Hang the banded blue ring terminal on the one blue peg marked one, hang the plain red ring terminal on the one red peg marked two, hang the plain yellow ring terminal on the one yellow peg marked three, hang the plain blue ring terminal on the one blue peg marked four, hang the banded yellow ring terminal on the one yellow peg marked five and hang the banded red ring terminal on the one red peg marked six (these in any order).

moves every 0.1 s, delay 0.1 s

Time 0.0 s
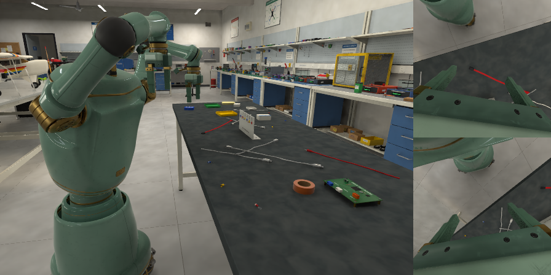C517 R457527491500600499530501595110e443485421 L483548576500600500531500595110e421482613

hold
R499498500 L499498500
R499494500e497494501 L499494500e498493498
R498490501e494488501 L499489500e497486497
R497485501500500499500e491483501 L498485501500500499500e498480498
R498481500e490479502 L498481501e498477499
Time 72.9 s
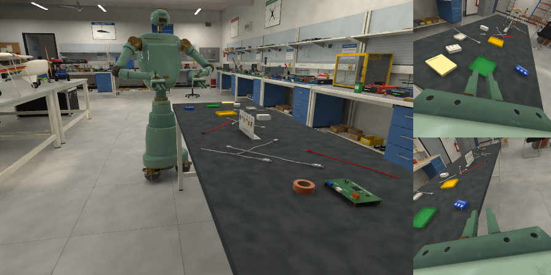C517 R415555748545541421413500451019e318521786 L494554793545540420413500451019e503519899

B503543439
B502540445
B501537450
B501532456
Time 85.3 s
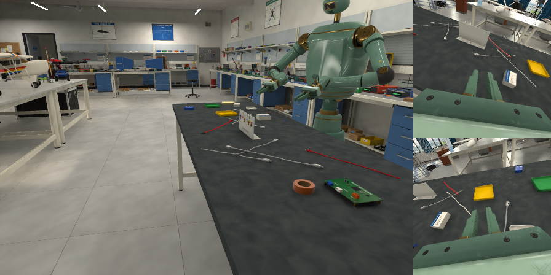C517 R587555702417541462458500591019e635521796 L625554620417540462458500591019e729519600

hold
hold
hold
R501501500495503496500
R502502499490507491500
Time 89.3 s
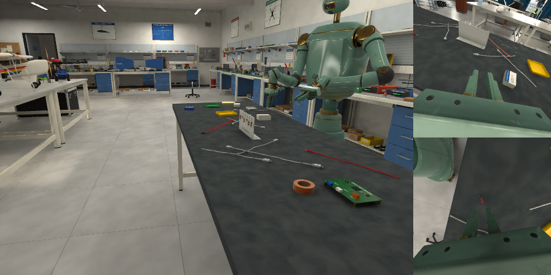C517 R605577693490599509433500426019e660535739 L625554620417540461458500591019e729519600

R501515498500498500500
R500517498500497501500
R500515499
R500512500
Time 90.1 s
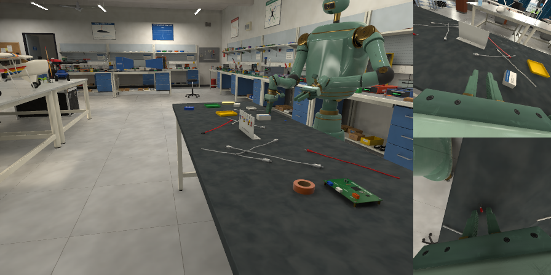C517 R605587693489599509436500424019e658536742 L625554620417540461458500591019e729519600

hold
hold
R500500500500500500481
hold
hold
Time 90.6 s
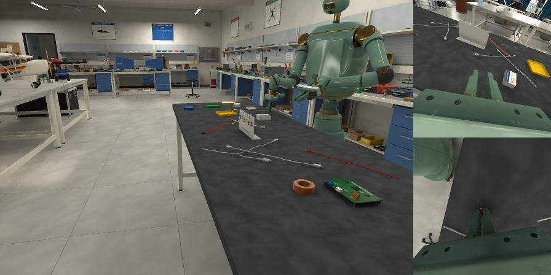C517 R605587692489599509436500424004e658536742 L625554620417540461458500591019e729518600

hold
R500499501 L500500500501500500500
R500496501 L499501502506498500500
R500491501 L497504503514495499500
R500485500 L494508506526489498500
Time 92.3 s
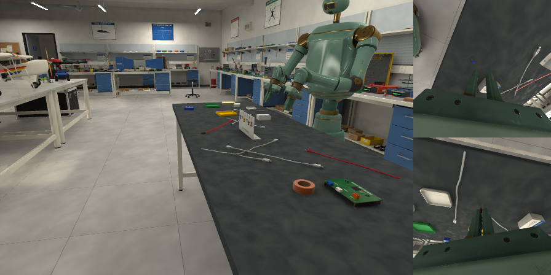C517 R599569698459591492559520422004e642533770 L616572632468595496421471445019e705532627

R489490513519455518500 L501511504512473488500
R489491512520456519500 L502507502508481491500
R489491512522457520500 L501504501505488494500
R489491513524459521500
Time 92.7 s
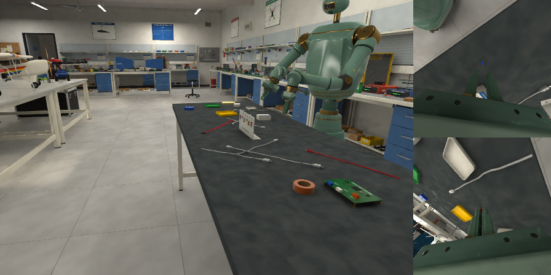C517 R594565703445581483583553482004e633524784 L616577634486599506447498415019e696530634

R489490513525460522500 L500500500
R489491513526463523500e486474520 L501500500
R490491512528464524500
R489490513530466525500
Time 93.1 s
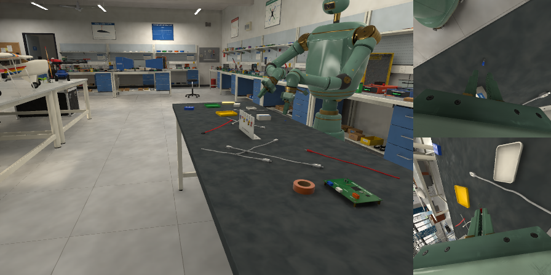C517 R589562708433569474554570547004e627513794 L615577634488599507451500413019e694529634

R490490513530468525500
R490491513531470526500
R490491513532471527500
R491491512530475526500e495483508
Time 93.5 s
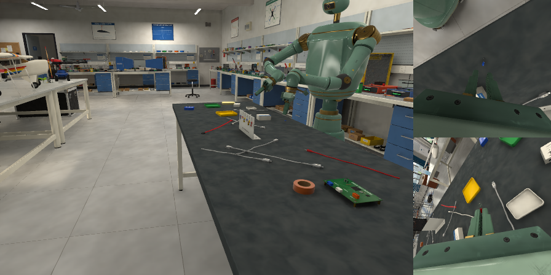C517 R585558713423555467498549587004e624505800 L616577634488599507451500413019e695529634

R492492510526481523500e495486506
R495494507519487517500
R497496504512492510500
R499498502506496505500
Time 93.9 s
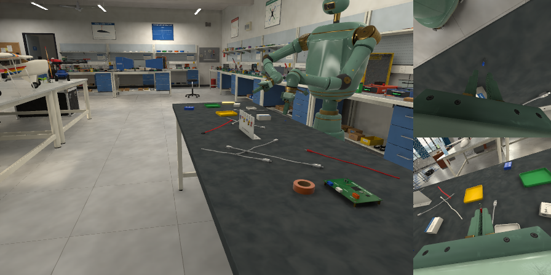C517 R582555717418542462461507592004e622499803 L616577634488599507451500413019e695529634

hold
hold
R500500500
L500500500
L500505500
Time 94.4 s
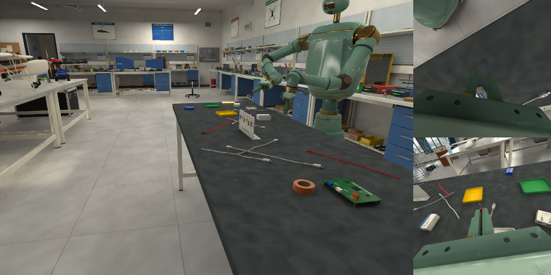C517 R581555718417541461458500591004e622498803 L616577634488599507451500413019e695529634

L501510499500499500500
L501516499
L501518499
L500517500
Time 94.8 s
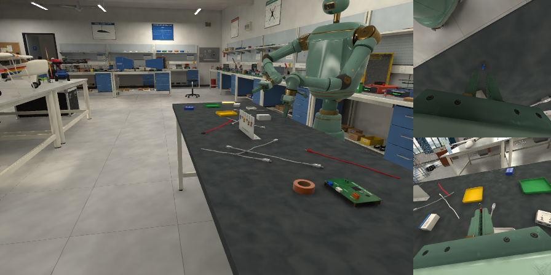C517 R581555718417541461458500591004e622498803 L616582634488599507452500412019e695530634

L500513500
L500508500
L501505500
hold
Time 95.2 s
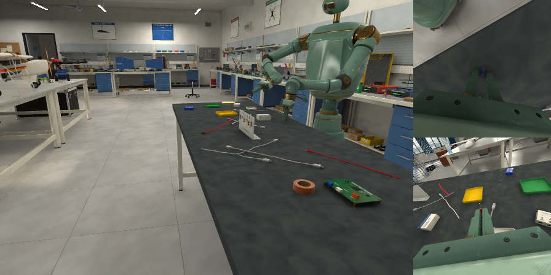C517 R581555718417541461458500591004e622498803 L616587634488599507452500412019e695530635

hold
L501501500500500499481
hold
L500501499
hold
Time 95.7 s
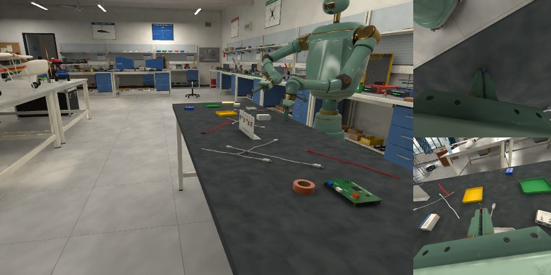C517 R581555718417541461458500591004e622498803 L616588634488599507452501412005e695530635

L500500500
L500497500
L500492500
L500485500
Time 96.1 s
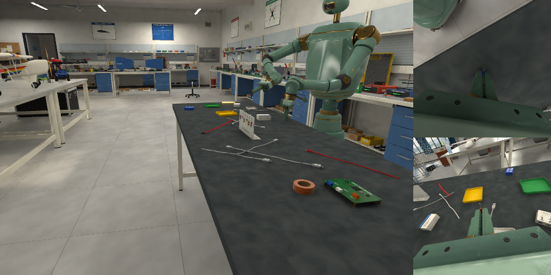C517 R581555718417541461458500591004e622498803 L616587634489599507452501412005e694529635

L501481501499501501500
L500483500497508504500
L500486499493516508500
L500484496488526512500
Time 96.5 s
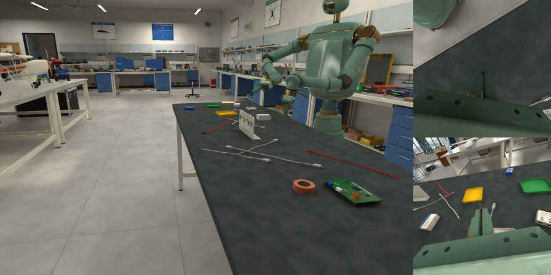C517 R581555718417541461458500591004e622498803 L616581634486599505448498415005e696530634

L502481494483534515500
L505480492479538515500
L507481491476538514500
L508482489474536513500
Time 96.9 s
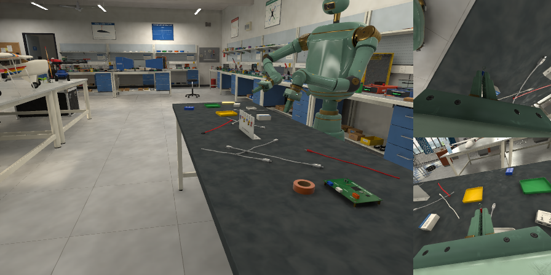C517 R581555718417541461458500591004e622498803 L616574631467594494420469449005e706532626

L510484488473534512500
L511484487470533510500
L512485487468532509500
L512485487465530508500
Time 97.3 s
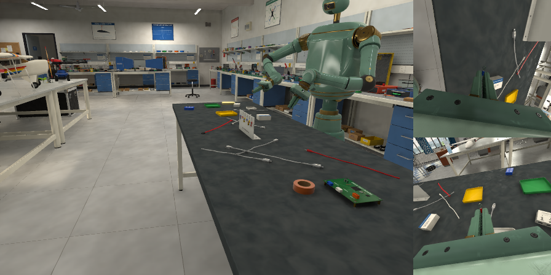C517 R581555718417541461458500591004e622498803 L620566626445581481416446509005e719529614

L512486487464527507500
L512485486462525505500
L512485486462523504500
L511487488464519503500
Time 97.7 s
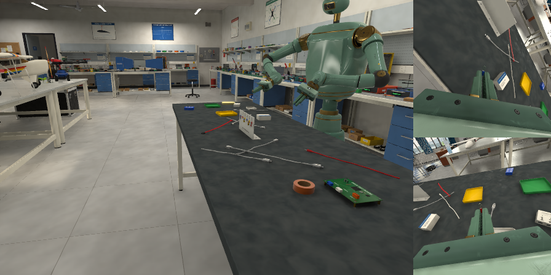C517 R581555718417541461458500591004e622498803 L625560620428562469437460567005e729522603

L510489490468515503500
L507491493477509502500
L504494495485505501500
L502497497493502500500
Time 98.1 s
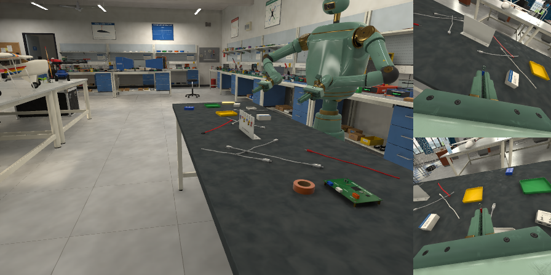C517 R581555718417541461458500591004e622498803 L629555616418544462456495590005e734518598

hold
L500500500500500500500
hold
hold
B500497499
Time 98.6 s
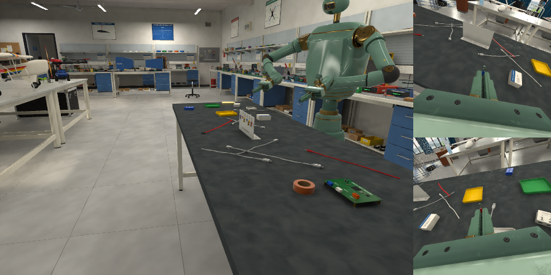C517 R581555718417541461458500591004e622498803 L629555615417541461458501591005e735517598

B500492498
B499486496
B499480494
B499474492
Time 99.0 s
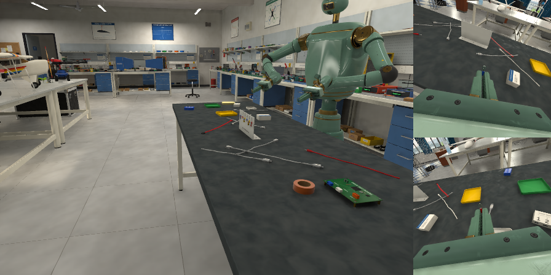C517 R580555721417541462458500591004e621498807 L627555618417541462458500591005e733517601

B499468491
B498463489
B498459488
L501499501 B498454487
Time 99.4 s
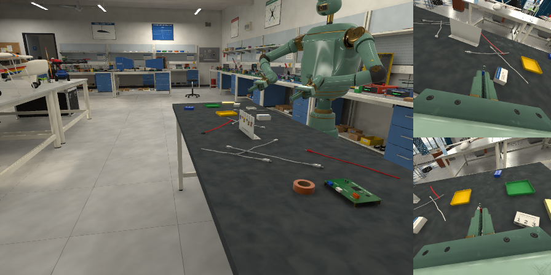C517 R575555737416541464461500592004e619498821 L620555632416541464461500592005e725517612

B498450486
B497447484
B497444483
B497442483
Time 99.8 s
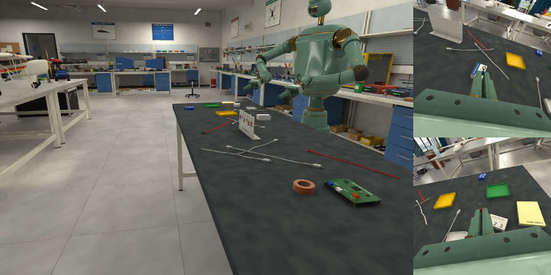C517 R569555762415541467464500593004e616498844 L609555656415541467464501593005e713517631

B497441483
B497440483
B497441483
B497441483
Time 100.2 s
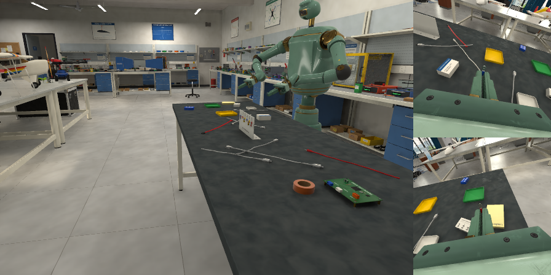C517 R562555792413541472469500595004e613498872 L597555684413541472469501595005e700517655

B497442483
B497444483
B497447484
B497449485
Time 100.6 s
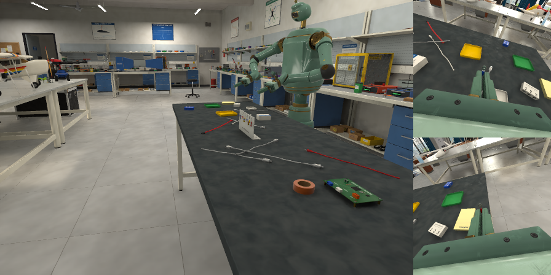C517 R557555823412541476474501597004e612498900 L587555713412541476474501597005e688517678

B498452486
B498457487
B498462489
B498467491
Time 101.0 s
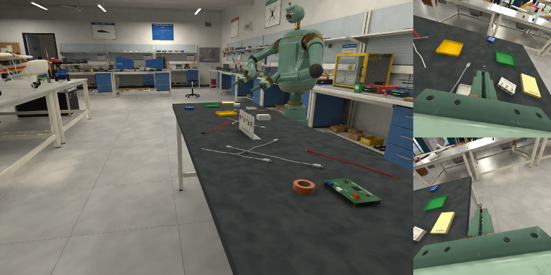C517 R554555848411541480478501598004e612498923 L579555738411541480478501598005e679517698

B499472492
B499478493
B499485495
B500490497
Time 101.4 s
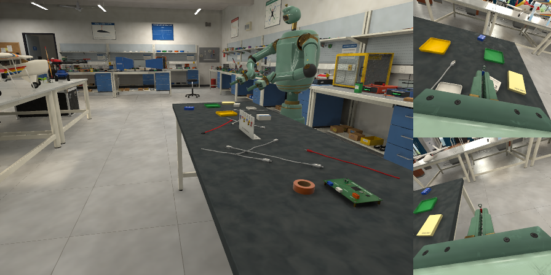C517 R553555864411541482480501598004e613498937 L575555752411541482480501598005e674517710

B500495500
B500497504
B500494510
B500488517
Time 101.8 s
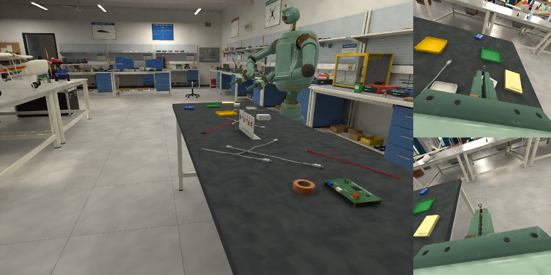C517 R552555866411541482480500598004e612498940 L575555755411541482480501598005e673517713

B500483524
B501479530
B501474537
B501469543
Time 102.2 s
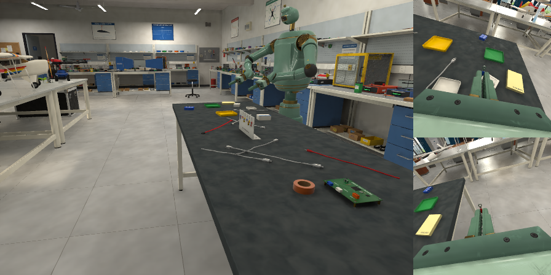C517 R549555864412541476474500597004e604498941 L579555754412541476474501597005e680517719

B502464549
B502461554
B502457560
B503454565
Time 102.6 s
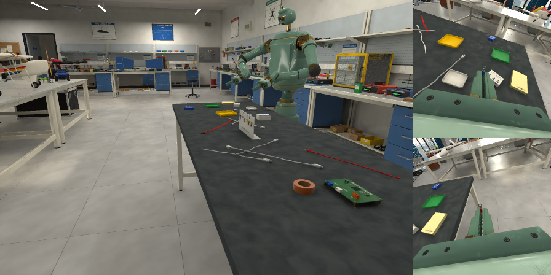C517 R543555858416541464461500592004e586498942 L587555754416541464461501592005e692517733

B503451570
B503447574
B504445577
B504442580
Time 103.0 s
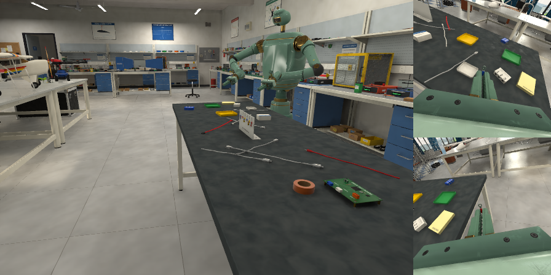C517 R535555848425541448444500583004e561498939 L599555755425541448444500583005e706517755

B504441582
B505439585
B505439586
B505438587
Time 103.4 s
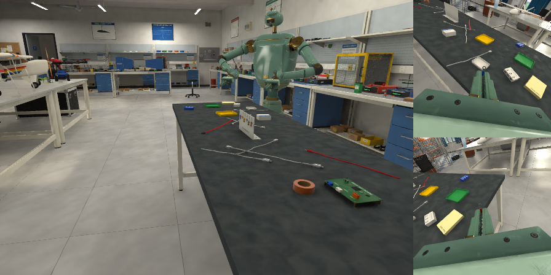C517 R528555835439541432426500567004e532498930 L612555759439541432426501567005e716517785

B505438587
B505437588
B504440585
B505440584
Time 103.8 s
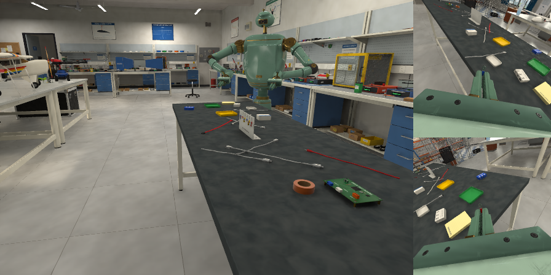C517 R524555820458541419411500546004e504498912 L625555767458541419411501546005e719517818

B505441582
B504442580
B503445577
B503448573
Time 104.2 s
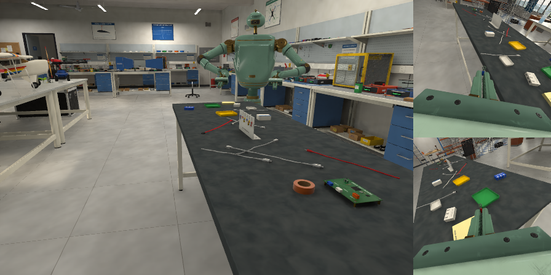C517 R524555804479541411403500523004e483498889 L635555778479541411403501523005e714517850

B503451569
B503453566
B503457560
B502461554
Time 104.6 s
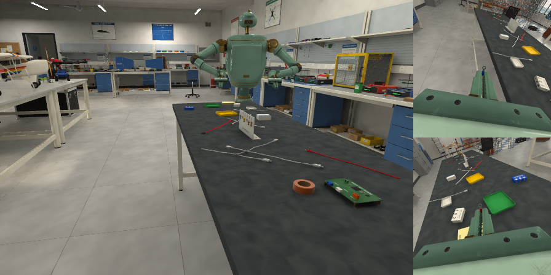C517 R528555792498541409400500503004e470498866 L641555788498541409400501503005e704517875

B501465549
B501469543
B501473537
B501478531
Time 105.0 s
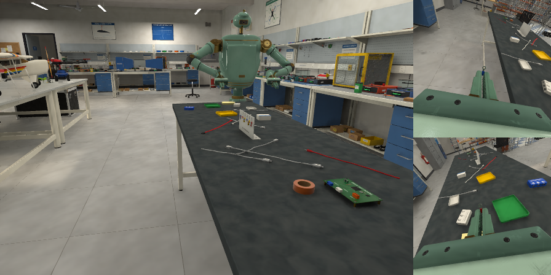C517 R531555783511541409401500488004e463498849 L644555796511541409401501488005e694517891

B501483524
B500487517
B500492510
hold
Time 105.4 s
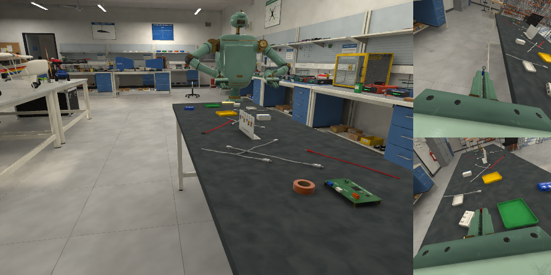C517 R534555779518541410402500481004e461498839 L645555800518541411402501481005e687517899

hold
hold
hold
hold
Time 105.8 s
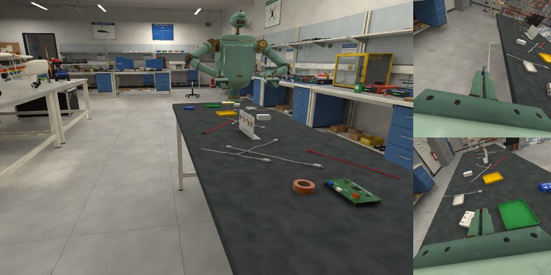C517 R534555779518541411402500480004e460498838 L645555801518541411402501480005e687517899

B500499500
B500497500
B500492500
B500487500
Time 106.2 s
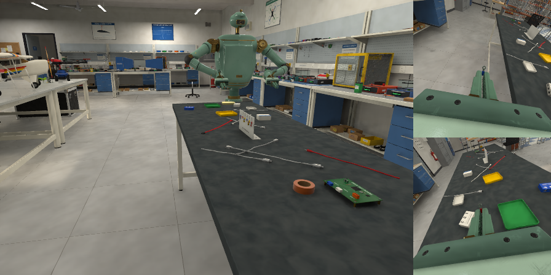C517 R534555778518541411402500480004e460498838 L645555801518541411402500480005e686517899

B500481500
B499476500
B499471500
B499467500
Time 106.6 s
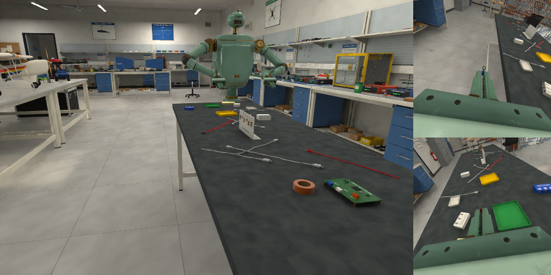C517 R526555777518541411402500480004e453498837 L638555799518541411402500480005e679517898

B500462500
B500458500
B499455500
B499450499
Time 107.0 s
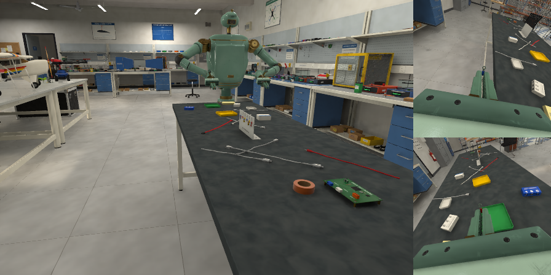C517 R511555774518541411402500480004e438498834 L623555796518541411402501480005e664517895

B499448499
B499445500
B499443500
B499440500
